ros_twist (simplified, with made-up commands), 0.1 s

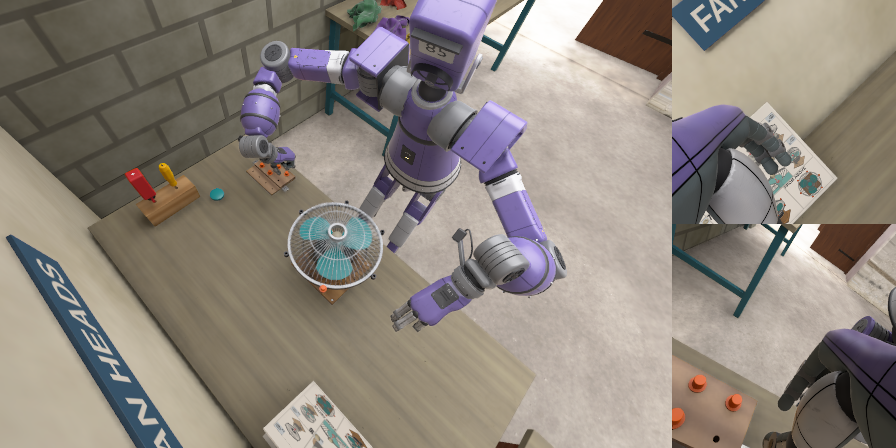R 295 -338 106, 1 0 -100, -100 8 -1, 12, tips 15 28 124, 15 67 126, 7 44 74, -10 40 66. L 477 320 359, 10 -3 -99, -96 25 -11, 64, tips 15 -7 124, 24 -86 125, 7 -87 125, -10 -40 66. Base. Camera 760 291 1040, -41 -30 -86, -70 71 8

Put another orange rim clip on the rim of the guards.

right_twist: {linear: {x: -0.101, y: -0.078, z: -0.129}, angular: {x: 0.01, y: -0.01, z: 0.32}}
right_gripper: {position: 0.012}
right_thumb: {thumb_x: 0.000, thumb_y: 0.000, thumb_z: 0.000}
right_index: {index_x: 0.000, index_y: 0.000, index_z: 0.000}
right_middle: {middle_x: 0.000, middle_y: 0.000, middle_z: 0.000}
right_ring: {ring_x: 0.000, ring_y: 0.000, ring_z: 0.000}
left_twist: {linear: {x: 0.000, y: 0.000, z: 0.000}, angular: {x: 0.00, y: 0.00, z: 0.00}}
left_gripper: {position: 0.065}
left_thumb: {thumb_x: 0.000, thumb_y: 0.000, thumb_z: 0.000}
left_index: {index_x: 0.000, index_y: 0.000, index_z: 0.000}
left_middle: {middle_x: 0.000, middle_y: 0.000, middle_z: 0.000}
left_ring: {ring_x: 0.000, ring_y: 0.000, ring_z: 0.000}
cmd_vel: {linear: {x: 0.000, y: 0.000}, angular: {z: 0.00}}
